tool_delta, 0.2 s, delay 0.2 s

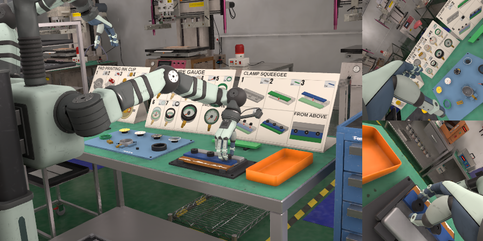R 129 449 1319, 2 100 0, -59 1 -81, 35, tips 12 15 104, 20 62 105, 6 63 106, -8 34 55. L -289 79 1609, 0 100 0, -64 0 -77, 81, tips 13 10 103, 18 -89 104, 3 -89 105, -11 -90 102. Base. Camera 1298, -1 24 97, 100 6 0

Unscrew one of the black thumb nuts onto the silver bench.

R502504500499499554501t500500500i500501501m500501500r500500500 L502500500 B500500500
